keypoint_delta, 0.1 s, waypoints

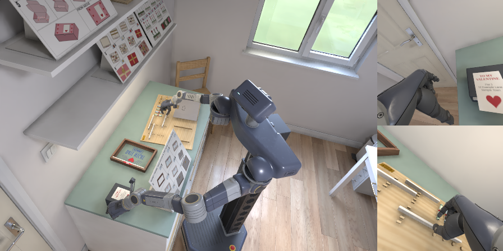R -61 1351 1473, -4 100 0, -98 -4 21, 9, tips 15 30 125, 16 63 125, 6 44 74, -10 40 66, -22 40 59. L -254 1279 609, -4 99 13, 98 2 19, 64, tips 15 7 125, 15 -101 125, 6 -44 74, -9 -40 66, -21 -40 60. Base. Camera 1422, 7 70 71, 100 -9 0

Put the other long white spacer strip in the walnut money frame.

R504506507496500504504500500t500500500i500500500m500500500r500500499l500500500 L499500499498500501507501502t501500500i500501500m500500500l500500500 B500500501
